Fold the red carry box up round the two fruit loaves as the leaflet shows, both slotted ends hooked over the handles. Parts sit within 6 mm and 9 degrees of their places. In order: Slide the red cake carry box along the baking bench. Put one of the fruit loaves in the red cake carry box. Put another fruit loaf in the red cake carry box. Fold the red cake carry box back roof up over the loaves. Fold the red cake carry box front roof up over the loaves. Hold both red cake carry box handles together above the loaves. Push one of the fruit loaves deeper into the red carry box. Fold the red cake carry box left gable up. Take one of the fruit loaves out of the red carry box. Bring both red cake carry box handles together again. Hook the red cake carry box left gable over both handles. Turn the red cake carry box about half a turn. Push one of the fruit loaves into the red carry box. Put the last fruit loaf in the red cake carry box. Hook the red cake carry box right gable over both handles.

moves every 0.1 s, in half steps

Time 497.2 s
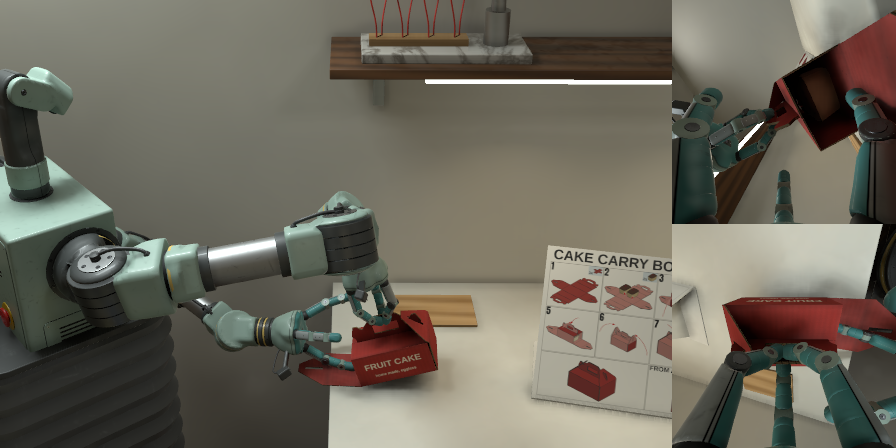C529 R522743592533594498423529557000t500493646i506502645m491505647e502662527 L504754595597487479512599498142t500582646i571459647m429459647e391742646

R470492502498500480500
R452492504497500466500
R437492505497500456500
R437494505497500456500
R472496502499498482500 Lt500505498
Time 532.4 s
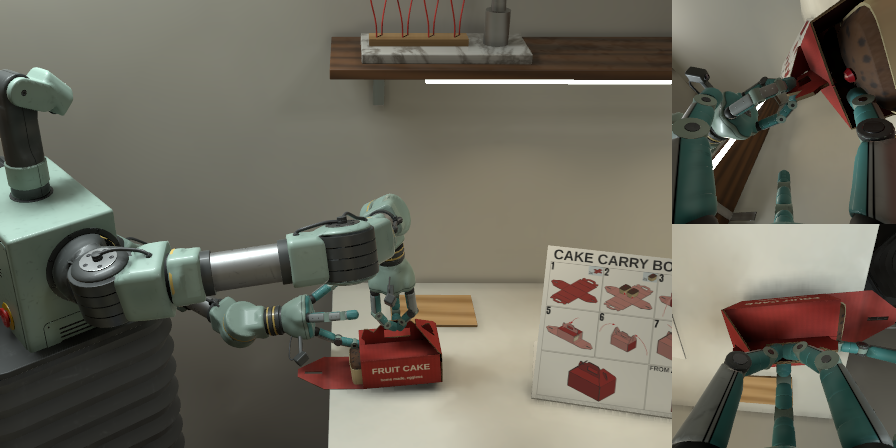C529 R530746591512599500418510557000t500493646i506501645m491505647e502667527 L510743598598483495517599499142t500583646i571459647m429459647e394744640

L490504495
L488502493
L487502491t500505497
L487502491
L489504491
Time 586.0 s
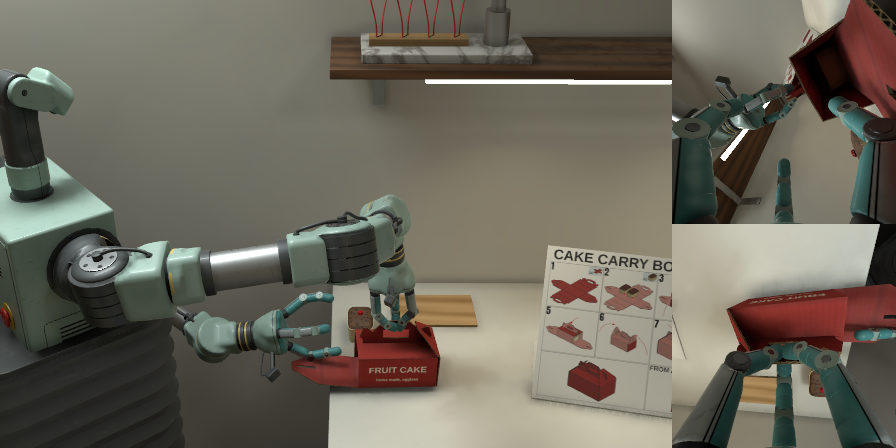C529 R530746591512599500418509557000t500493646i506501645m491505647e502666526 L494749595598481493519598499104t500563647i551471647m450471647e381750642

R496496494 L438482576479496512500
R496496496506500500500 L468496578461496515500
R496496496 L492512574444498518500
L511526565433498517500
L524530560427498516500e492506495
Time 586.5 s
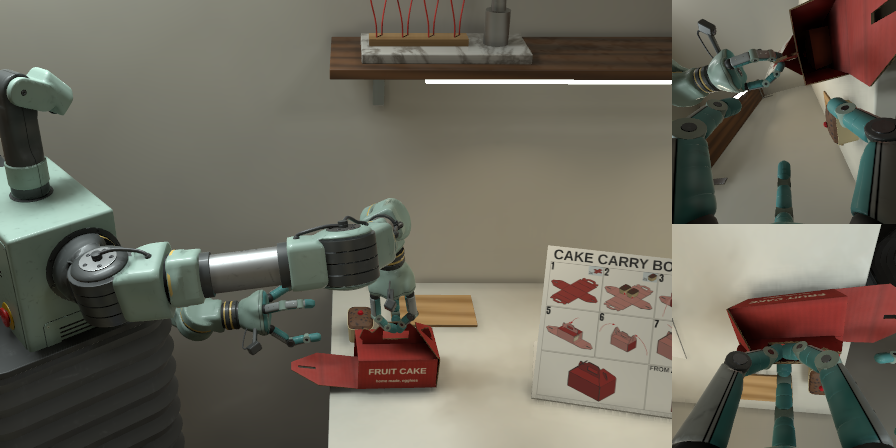C529 R530746590511599504418507557000t500493646i506501645m491505647e503666523 L488749610600491499508596472107t500562646i553469646m446469646e371750650

L528534556425498516500e500504494
R496496500 L528534554425498516500e506502494
R496496500500500498500 L528534554425498516500e508500497
L526534552427498514500e510496499
L523528546437498513500e512494501
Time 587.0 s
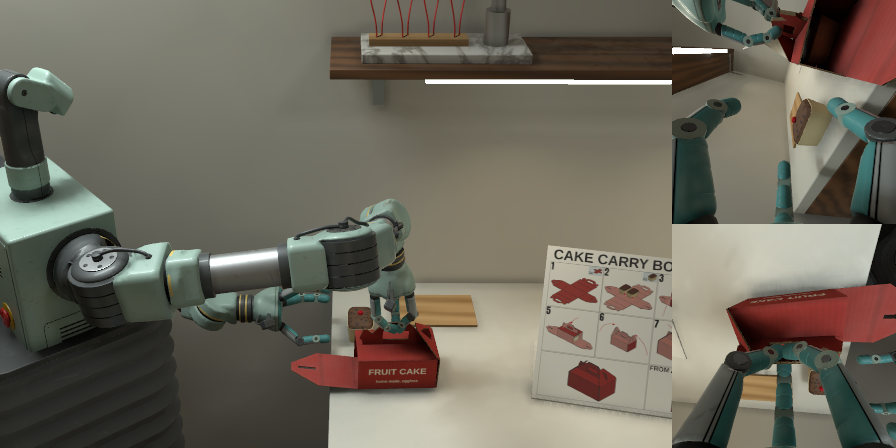C529 R530746590512599504418507557000t500493646i506501645m491505647e503667523 L493757620600502502500572430107t500562646i553469646m446469646e371751649

L517520535451500510500
L510512521469500508500
hold
L500500504
hold
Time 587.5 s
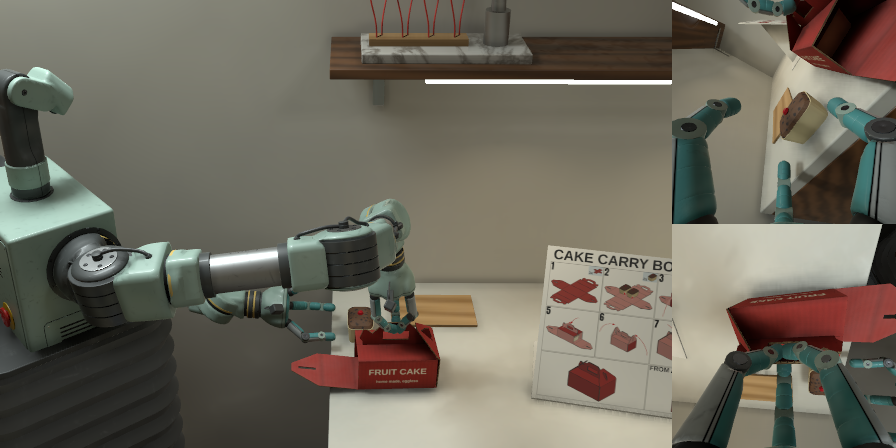C529 R530746590512599504418507557000t500493646i506501645m491505647e503666523 L497761626600509501496550413107t500562646i553469646m446469646e372750649

hold
R498496500 L506498500t500498500i499500500m501500500
R502496500 L518500501500502498500t500494500i494503500m506503500
R504496500500500498500 L534500503t500497500i498501500m503501500
R508496501 L544502505500504496500t500495501i494504501m506504501
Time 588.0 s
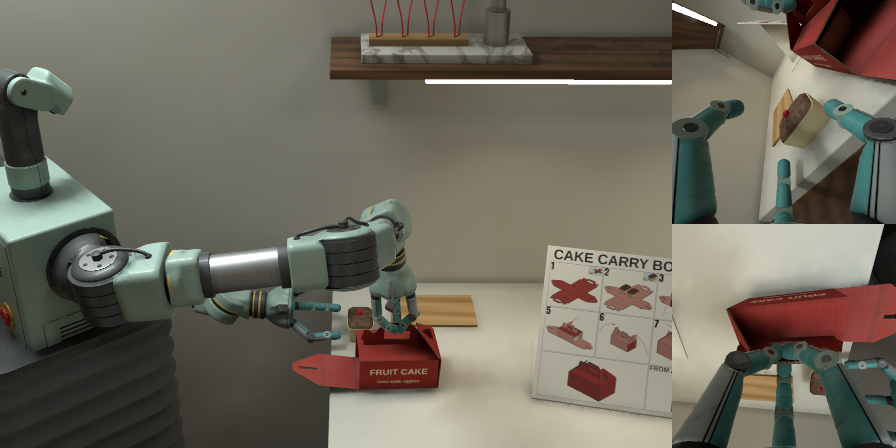C529 R530746590512599504418508557000t500493646i506501645m491505647e503667523 L501762626600508500496550413100t500558646i550471646m450471646e374750648

R508496501500500496500 L546500505t500501500i501500500m499500500
R508496499 L544502503
R504498498 L542498501
R500500500 L538498501
R498502500 L530498500
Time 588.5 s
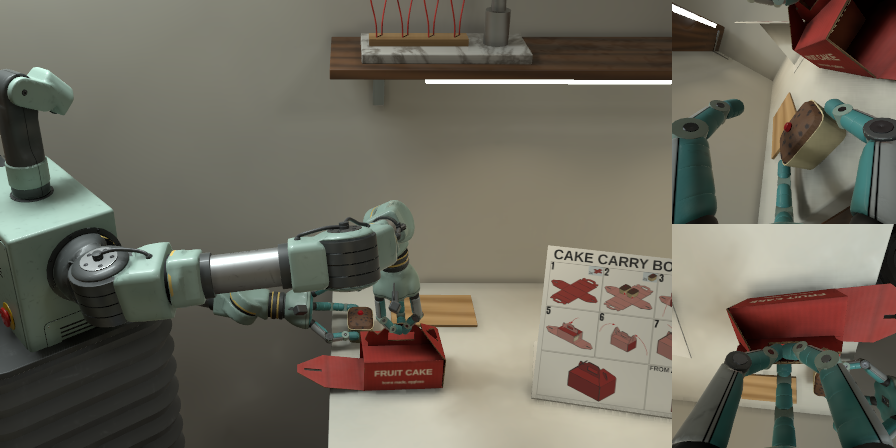C529 R532747590513599504418509557000t500493646i506501645m491505647e503667523 L510762627600507498495550413101t500559646i550471647m449471646e382750643

L522498500
L512498501
hold
R496496500
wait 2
L496498500t500494500i495503500m505502500
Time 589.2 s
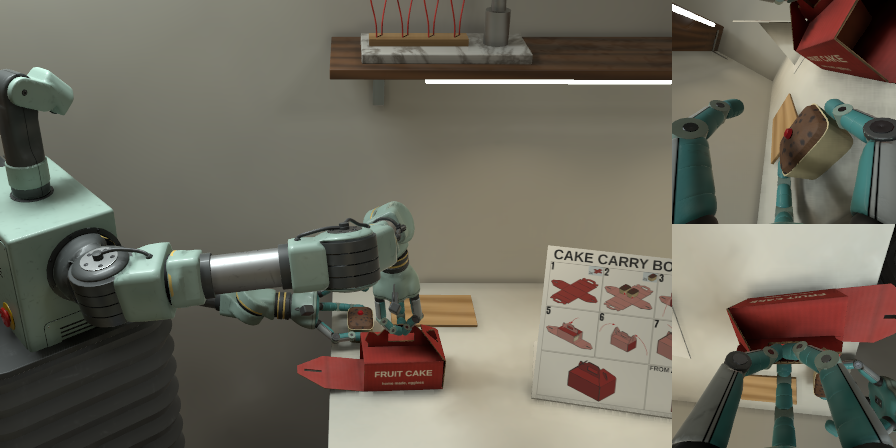C529 R532747590513599504418509557000t500493646i506501645m491505647e503667523 L513762627600507499495550413101t500559646i550471646m449471646e385749640

L496500500
Lm505502500
Li496502500m504503500
hold
Lt500497500
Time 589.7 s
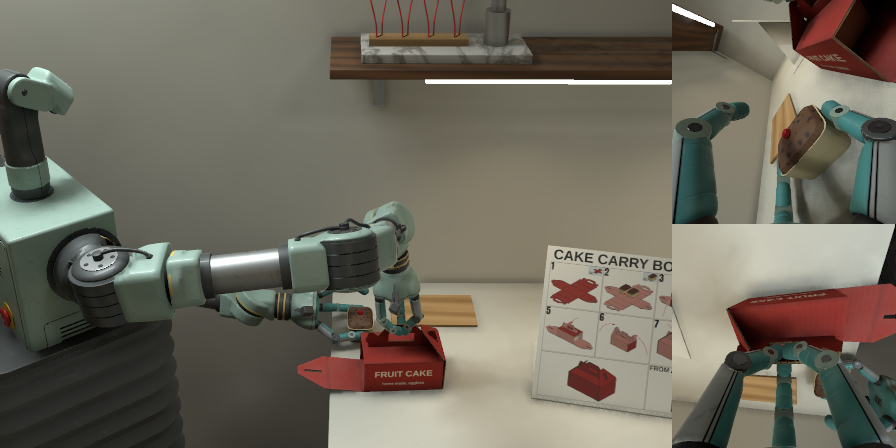C529 R532748590513599504419509557000t500493646i506501645m491505647e503667523 L513763627600507499495550413091t500555646i544475646m454472646e385749640

Lt500496500
Lt500500501m500501500
Lt500496500i495503500m505504500
hold
hold
Lt500495500i497502500m506504500
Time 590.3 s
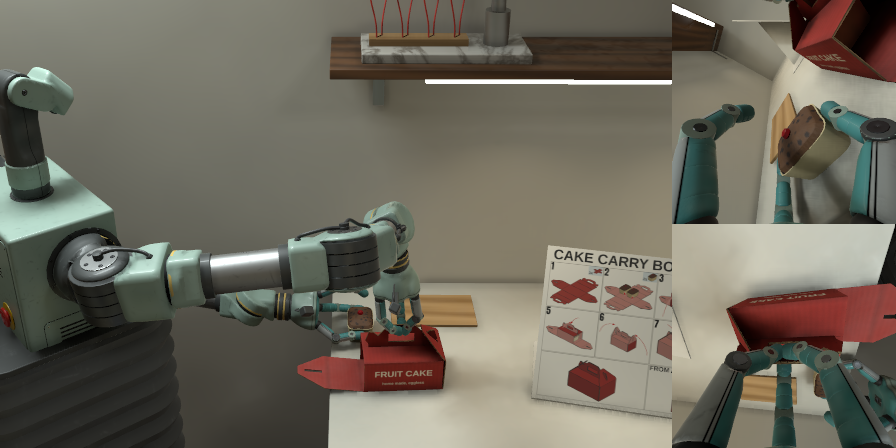C529 R532747590513599504419509557000t500493646i506501645m491505647e503667523 L513763627600507499495550413086t500554647i539477646m455473647e385750640

hold
Lt500495500i498501500
L494492500
L490488499t500495500m505505500
L482480499i499501500e496490526
L472472496e489488535
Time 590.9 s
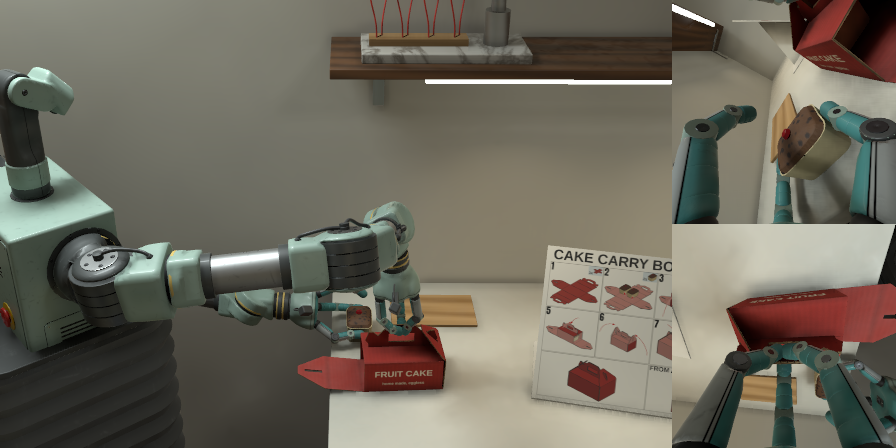C529 R532748590513599504418509557000t500493646i506501645m491505647e503667523 L512762627600507499495550413083t500554647i537478647m455473647e384749641

L463472489m505504500e481490535
L453476480500498500500t500496500i501499500m504504500e472500524
L450482468e471508510
L451488454500496500500t500497500i502499500m503503500e472518494
L462490443500496498500e484520479
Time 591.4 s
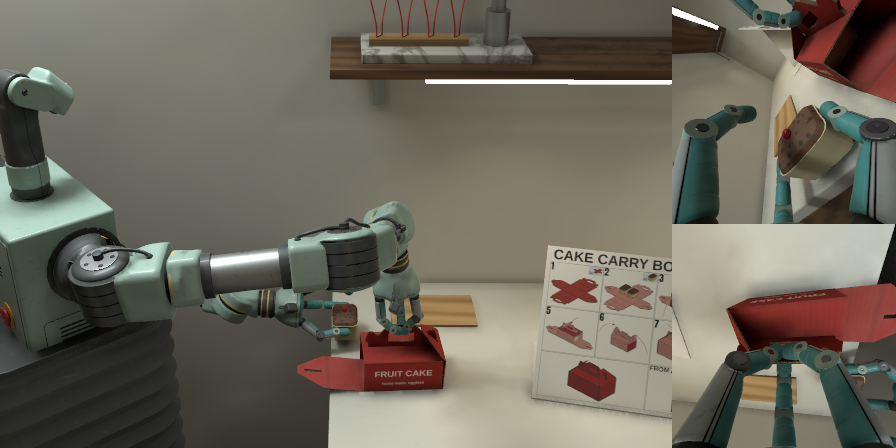C529 R532747590513599504418509557000t500493646i506501645m491505647e503667523 L504758622600508500496550413084t500554647i538478647m455473647e378749646

L475494432t500496500i499500500m505504500
L488494423500496498500t500495500i498501500m506505500
L496496419
L500496418
L500496420500498500500e521514441
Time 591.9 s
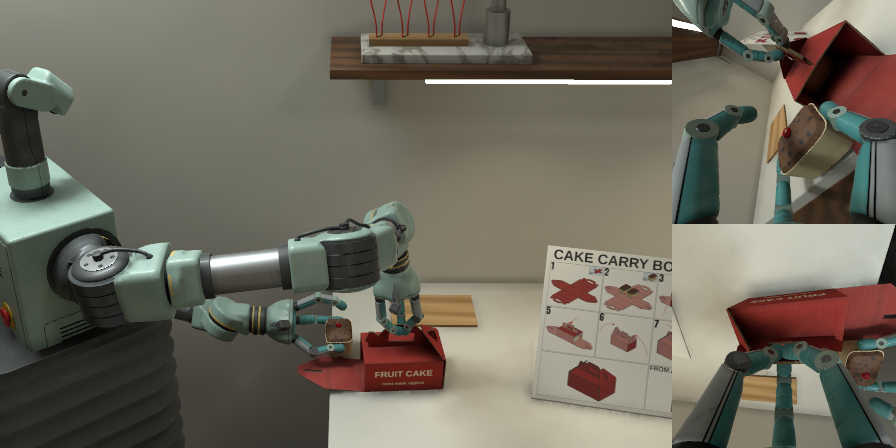C529 R532748590513599504419509557000t500493646i506501645m491505647e503667523 L501758607600507502498550413083t500553647i537479647m455473647e378754636

L500496420500496500500t500496500i501500500m505504500e523512442
L500496420i501499500m504504500
L505498428t500497500i502499500m503503500
L512500445
L517504461t500496500i501500500m504504500
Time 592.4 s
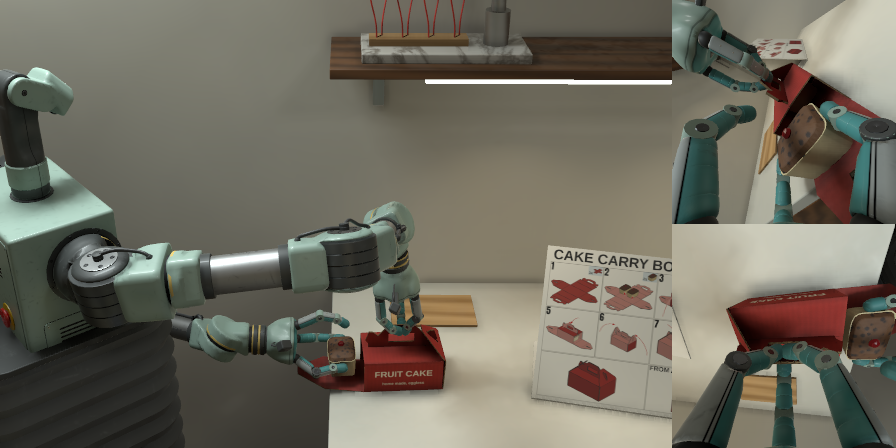C529 R532748590513599504418509557000t500493646i506501645m491505647e503667523 L502758592600507504500550413084t500554647i538478647m455473647e382757624

L518504475t500495500i499501500m506505500
L511502487i498501500
Lm506505499
L500498498
hold
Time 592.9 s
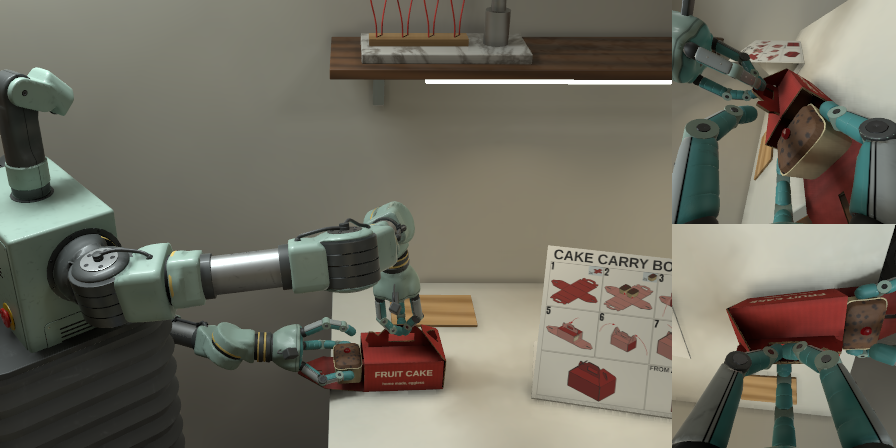C529 R532747590513599504419509557000t500493646i506501645m491505647e503667524 L505760589600507504500550413082t500553647i537479647m456473647e384757620

Li501500500m504504500
Lt500496500i501499500m503503500
Lt500497500i502499500
Lm503503500
hold
Lt500495500i499500500m505504500
